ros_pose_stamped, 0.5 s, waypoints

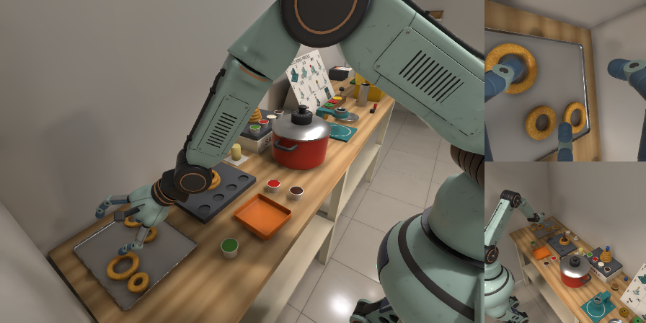R 604 367 103, 61 48 -63, 77 -52 36, 97, tips 0 -56 147, 49 28 146, -49 28 147. Base. Camera 114 500 545, 53 -64 -55, -79 -61 -5
pose: {position: {x: 0.6040, y: 0.3672, z: 0.1032}, orientation: {x: -0.758, y: -0.490, z: -0.429, w: 0.038}}
gripper: {position: 0.0967}
thumb: {thumb_x: 0.0000, thumb_y: -0.0564, thumb_z: 0.1468}
index: {index_x: 0.0486, index_y: 0.0279, index_z: 0.1465}
middle: {middle_x: -0.0490, middle_y: 0.0283, middle_z: 0.1466}
base: {forward: 0.0000, left: 0.0000, turn_left: 0.000}

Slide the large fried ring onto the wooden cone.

pose: {position: {x: 0.5970, y: 0.4128, z: 0.0649}, orientation: {x: -0.748, y: -0.503, z: -0.431, w: 0.046}}
gripper: {position: 0.0969}
thumb: {thumb_x: 0.0000, thumb_y: -0.0567, thumb_z: 0.1469}
index: {index_x: 0.0490, index_y: 0.0280, index_z: 0.1464}
middle: {middle_x: -0.0496, middle_y: 0.0280, middle_z: 0.1466}
base: {forward: -0.0002, left: 0.0000, turn_left: 0.000}
